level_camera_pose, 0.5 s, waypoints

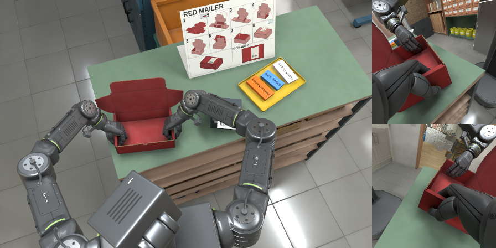R -21 1209 535, 7 94 -34, -99 3 -14, 4, tips 13 35 103, 17 51 104, 4 52 104, -10 52 102, -23 52 91. L -241 1212 507, 2 94 -34, -99 -3 -13, 4, tips 13 -30 104, 17 -46 104, 3 -47 104, -11 -47 102, -24 -46 91. Base. Camera 1246, 2 90 44, 100 -2 0
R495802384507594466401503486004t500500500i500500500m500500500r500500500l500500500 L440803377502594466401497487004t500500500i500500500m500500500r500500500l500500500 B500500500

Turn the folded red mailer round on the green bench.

R495802384507594466401503487001t506532479i499483493m499494497r500496498l500499500 L440803377502594466401498486000t503476490i499508497m500503499r501504498l500501499 B503361626
